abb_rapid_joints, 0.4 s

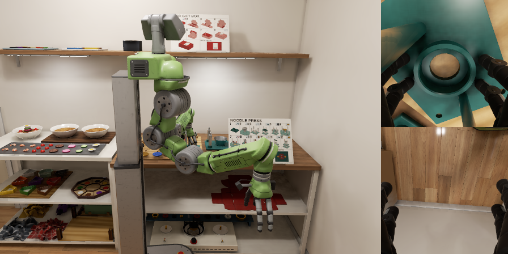R joints 37 -25 78 63 112 157 -15, 379 -423 926, 0 0 -100, 0 100 0, 126, tips 18 -74 147, 18 74 147, -18 74 147, -18 -74 147. L joints 66 -28 62 69 133 130 20, 221 518 817, 0 0 -100, -68 73 0, 86, tips 19 50 147, 18 -52 147, -18 -50 147, -18 51 147. Torso joints 714. Base. Camera 31 -1217 1522, 11 95 -30, 99 -12 1
T_ROB_R: MoveAbsJ [37.2,-25.4,78.4,63.0,112.2,157.0,-15.0], vmax, fine, tool0;
T_ROB_R: g_MoveTo 126.1;
T_ROB_R: Set_thumb [18.4,-73.8,146.7];
T_ROB_R: Set_index [18.4,73.7,146.7];
T_ROB_R: Set_middle [-18.4,73.7,146.7];
T_ROB_R: Set_ring [-18.4,-73.7,146.7];
T_ROB_L: MoveAbsJ [66.4,-28.2,62.4,69.1,133.1,129.9,19.7], vmax, fine, tool0;
T_ROB_L: g_MoveTo 85.5;
T_ROB_L: Set_thumb [18.7,49.8,146.9];
T_ROB_L: Set_index [18.4,-51.7,146.9];
T_ROB_L: Set_middle [-18.4,-50.0,146.6];
T_ROB_L: Set_ring [-18.4,51.1,146.8];
Set_torso [714.4];
Set_base [0.0,0.0,0.0];

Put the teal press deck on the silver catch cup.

T_ROB_L: MoveAbsJ [66.5,-28.1,61.5,69.4,133.8,128.8,20.3], vmax, fine, tool0;
T_ROB_L: g_MoveTo 63.4;
T_ROB_L: Set_thumb [18.7,41.6,147.0];
T_ROB_L: Set_index [18.4,-34.7,146.8];
T_ROB_L: Set_middle [-18.4,-38.4,146.6];
T_ROB_L: Set_ring [-18.4,34.3,146.8];
Set_base [0.1,0.1,0.0];
